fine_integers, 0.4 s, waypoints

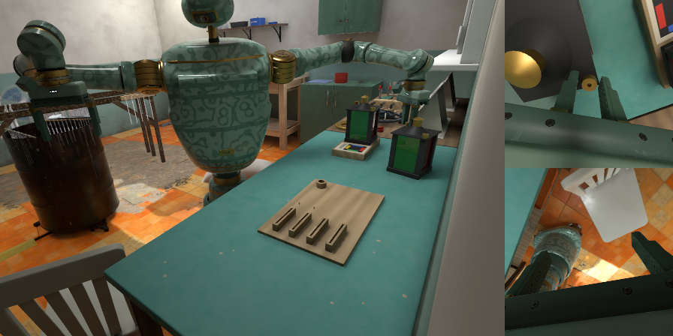R 403 -395 293, 0 0 -100, 0 -100 0, 110. L 238 683 168, 0 0 -100, -100 -1 0, 29. Base. Camera 1161 -57 477, -90 14 -41, 17 98 -6
40340,-39491,29301,31414,-4,-22,11000,23839,68260,16848,-22285,22086,-1,2855,0,0,0

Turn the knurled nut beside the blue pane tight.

40341,-39504,29309,31418,-4,-14,11000,23783,68244,16783,-29511,10662,34,2855,3,-1,-3
